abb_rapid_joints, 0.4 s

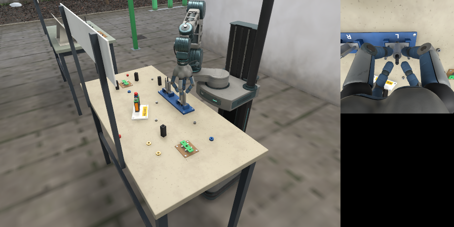R joints 53 -86 -17 138 0 59 -5, 345 -9 121, 0 0 -100, 78 62 0, 34, tips 0 -27 157, 27 0 157, 0 26 158, -27 0 158. Torso joints 574. Base. Camera 1042 828 732, -48 -66 -58, -80 60 -2
MoveAbsJ [52.8,-86.4,-17.4,138.0,-0.2,59.2,-4.8], vmax, fine, tool0;
g_MoveTo 34.0;
Set_thumb [0.0,-26.6,157.4];
Set_index [26.6,0.0,157.5];
Set_middle [0.0,26.4,157.9];
Set_ring [-26.7,0.0,157.8];
Set_torso [574.4];
Set_base [0.0,0.0,0.0];

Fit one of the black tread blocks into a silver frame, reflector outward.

MoveAbsJ [56.3,-90.0,-18.6,128.9,-0.3,69.6,-4.6], vmax, fine, tool0;
Set_thumb [0.0,-26.5,157.4];
Set_index [26.3,0.0,157.4];
Set_middle [0.0,27.2,158.0];
Set_ring [-27.5,0.0,157.9];
Set_torso [575.6];
